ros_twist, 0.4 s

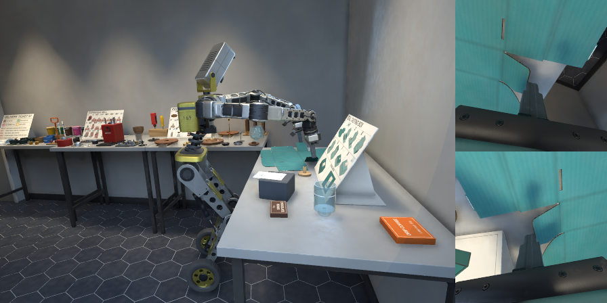R 591 -221 54, 17 6 -98, 4 100 6, 0. L 607 152 56, 17 -8 -98, 5 100 -7, 0. Base. Camera 222 -1571 418, -5 97 -23, 100 4 -6

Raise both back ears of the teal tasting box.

right_twist: {linear: {x: 0.002, y: 0.067, z: 0.045}, angular: {x: 0.34, y: -0.02, z: 0.02}}
right_gripper: {position: 0.000}
left_twist: {linear: {x: -0.003, y: -0.067, z: 0.046}, angular: {x: -0.33, y: 0.02, z: -0.02}}
left_gripper: {position: 0.000}
cmd_vel: {linear: {x: 0.000, y: 0.000}, angular: {z: 0.000}}
